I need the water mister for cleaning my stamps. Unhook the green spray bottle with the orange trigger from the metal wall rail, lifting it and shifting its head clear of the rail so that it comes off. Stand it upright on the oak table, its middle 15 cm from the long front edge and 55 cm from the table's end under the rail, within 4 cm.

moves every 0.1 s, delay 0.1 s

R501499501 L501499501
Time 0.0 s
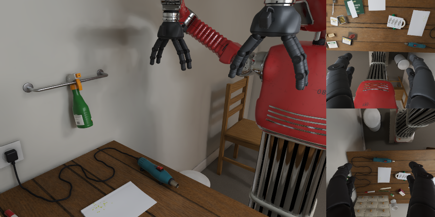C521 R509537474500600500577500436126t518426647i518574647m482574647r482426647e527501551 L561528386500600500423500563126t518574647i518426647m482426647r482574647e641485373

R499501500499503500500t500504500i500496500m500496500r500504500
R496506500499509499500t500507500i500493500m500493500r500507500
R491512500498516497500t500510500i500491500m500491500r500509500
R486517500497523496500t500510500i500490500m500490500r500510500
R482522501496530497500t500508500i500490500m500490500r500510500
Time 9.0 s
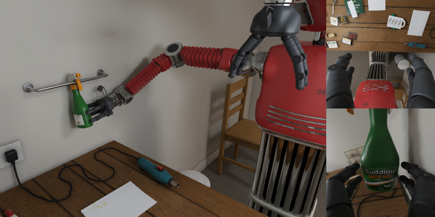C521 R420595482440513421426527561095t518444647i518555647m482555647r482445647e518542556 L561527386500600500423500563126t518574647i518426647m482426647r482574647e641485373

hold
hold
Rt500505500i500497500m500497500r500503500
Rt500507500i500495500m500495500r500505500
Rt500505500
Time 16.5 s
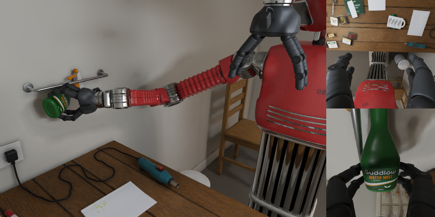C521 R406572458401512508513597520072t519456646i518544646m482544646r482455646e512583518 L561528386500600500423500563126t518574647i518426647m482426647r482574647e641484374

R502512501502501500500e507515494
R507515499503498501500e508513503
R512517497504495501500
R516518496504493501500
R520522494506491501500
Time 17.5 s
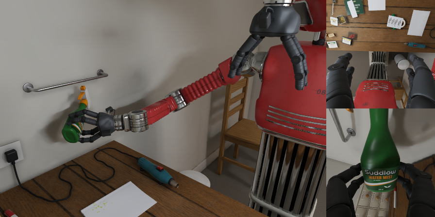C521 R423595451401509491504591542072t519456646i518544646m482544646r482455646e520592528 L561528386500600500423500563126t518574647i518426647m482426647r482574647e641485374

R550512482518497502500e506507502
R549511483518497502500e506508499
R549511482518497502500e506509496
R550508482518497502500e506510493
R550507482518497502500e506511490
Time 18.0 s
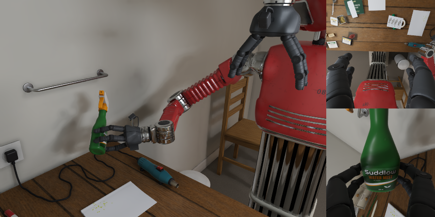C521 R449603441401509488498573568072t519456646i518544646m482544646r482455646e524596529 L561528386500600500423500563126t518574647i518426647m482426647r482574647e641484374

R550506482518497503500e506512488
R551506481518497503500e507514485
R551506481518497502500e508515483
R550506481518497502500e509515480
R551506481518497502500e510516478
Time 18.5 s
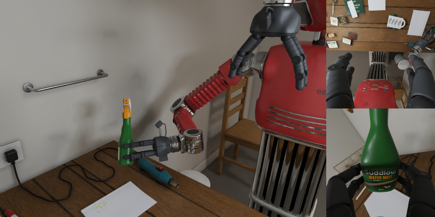C521 R475607431402511485492547588072t519456646i518544646m482544646r482455646e527602523 L561528386500600500423500563126t518574647i518426647m482426647r482574647e641485373

R550506481518497502500e511516477
R551507481518496502500
R550507482517497502500e527525477
R551506481517497502500e541532478
R550508482517497502500e548532479
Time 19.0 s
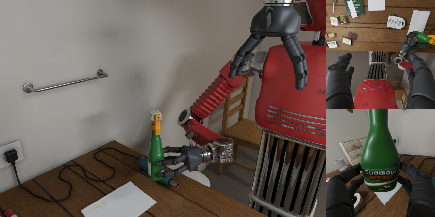C521 R501612421402513483485517598072t518456646i518544646m482544646r482455646e536612511 L561528386500600500423500563126t518574647i518426647m482426647r482574647e641484374

R545513483514497502500e540524481
R537520484509498502500e536518485
R530528485505499501500e535516489
R524532488
R517533492
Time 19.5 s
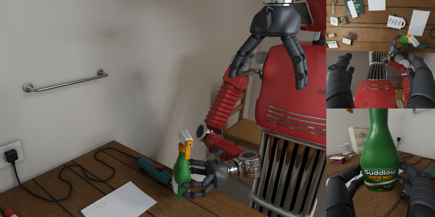C521 R521624412403514482482497598072t518456646i518544646m482544646r482455646e557625502 L561528386500600500423500563126t518574647i518426647m482426647r482574647e641484374

R508528496
R504524498
R502517499
R501510500
R501504501
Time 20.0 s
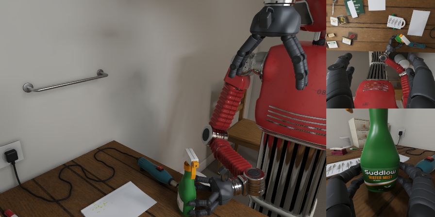C521 R524637410403514482482498598072t518456646i518544646m482544646r482455646e564627500 L561528386500600500423500563126t518574647i518426647m482426647r482574647e641485374

hold
R501500501
hold
hold
R500498500
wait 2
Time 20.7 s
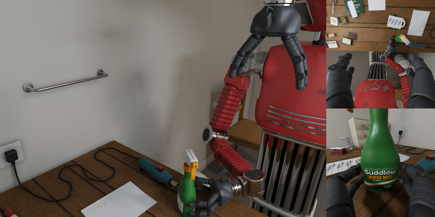C521 R524638410403514482482498598072t519456646i518544646m482544646r482455646e564627500 L561528386500600500423500563126t518574647i518426647m482426647r482574647e641485374

R501498501
hold
R500498500
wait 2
R500499500t500527495i501459489m501459490r501541490
R501500501t500508499i500487499m500487499r500513499
R501501501499500500500t500499500i500500501m500500501r500500501
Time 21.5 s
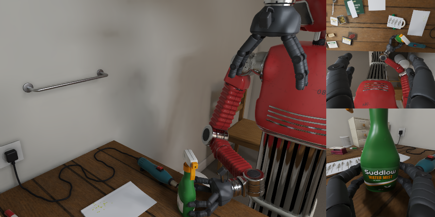C521 R524638410403514482481498598072t519456646i518544646m482544646r482455646e564627500 L561528386500600500423500563126t518574647i518426647m482426647r482574647e641485374

Rm500501500
Ri500499500r500500501
Rt500499500i500500499m500500499r500500499
Rt500497500i500502499m500502500r500498499
Rt500493500i500506500m500506500r500494499
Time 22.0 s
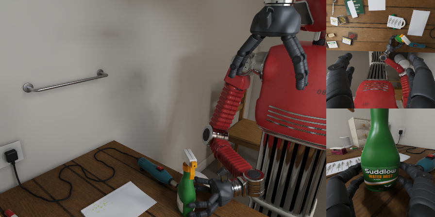C521 R524638410403514482481499598078t519453646i518547647m482547646r482452647e564627501 L561528386500600500423500563126t518574647i518426647m482426647r482574647e641485374

Rt500491500i500510500m500509500r500490500
Ri500508500m500508500r500492500
Rr500496500
hold
hold
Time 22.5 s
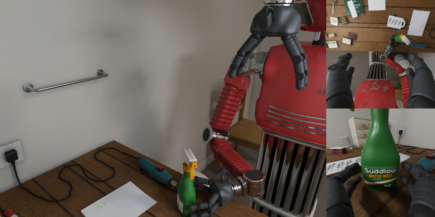C521 R524638410403514482481499598097t519444646i518557647m482557646r482443646e564627501 L561528386500600500423500563126t518574647i518426647m482426647r482574647e641485374

hold
hold
hold
hold
hold
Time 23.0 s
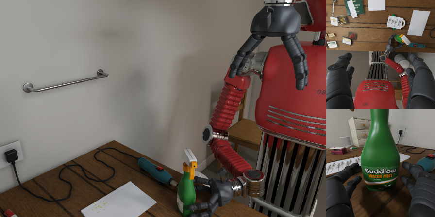C521 R524638410403514482481499598097t519443646i518557646m482557646r482443646e564627501 L561528386500600500423500563126t518574647i518426647m482426647r482574647e641485374

hold
hold
hold
hold
R500498500
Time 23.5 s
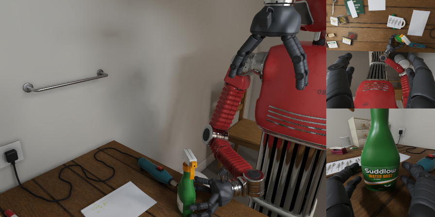C521 R524638410403514482481499598097t519443646i518557646m482557646r482443646e564627501 L561528386500600500423500563126t518574647i518426647m482426647r482574647e641485374

hold
R501498501
R504497501
R508496502
R515493503
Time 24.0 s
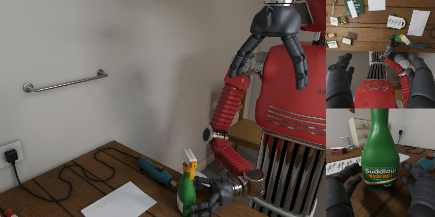C521 R525638410403514482481499598097t519443646i518557646m482557646r482443646e564627501 L561528386500600500423500563126t518574647i518426647m482426647r482574647e641485374

R522490505
R529486506
R534482507e523505503
R537477508e533506504
R535471508e540506504
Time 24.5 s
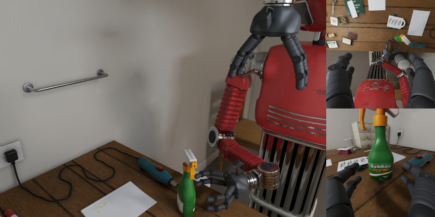C521 R539631412403514482481499598097t519443646i518557646m482557646r482443646e571629501 L561527386500600500423500563126t518574647i518426647m482426647r482574647e641485374

R535468507e546505504
R532469506e542502502
R524475505
R516483504
R508492502
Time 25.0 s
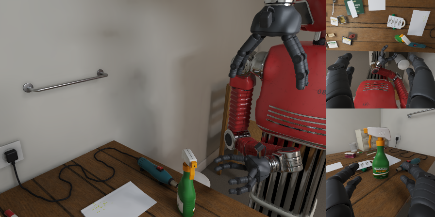C521 R555617415403514482481499598097t519443646i518557646m482557646r482443646e591631503 L562527386500600500423500563126t518574647i518426647m482426647r482574647e641485374

hold
hold
hold
hold
hold
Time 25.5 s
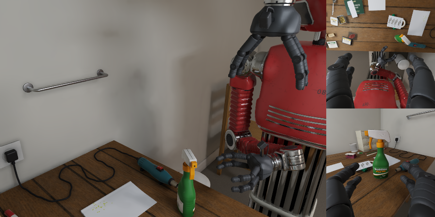C521 R556616416403514482481499598097t519443646i518557646m482557646r482443646e593631502 L561528386500600500423500563126t518574647i518426647m482426647r482574647e641485373

R499500500
hold
hold
hold
hold
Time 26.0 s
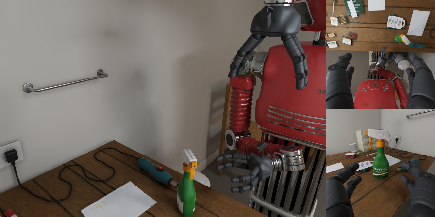C521 R556617415403514482481499598097t519443646i518557646m482557646r482443646e592631502 L561527386500600500423500563126t518574647i518426647m482426647r482574647e641485374

hold
hold
hold
hold
hold
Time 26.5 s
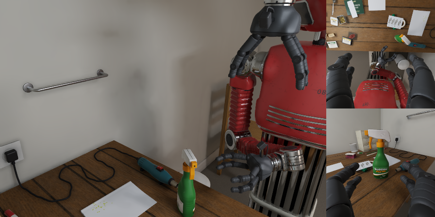C521 R556617415403514482481499598097t519443646i518557646m482557646r482443646e592631502 L561527386500600500423500563126t518574647i518426647m482426647r482574647e641485374

done
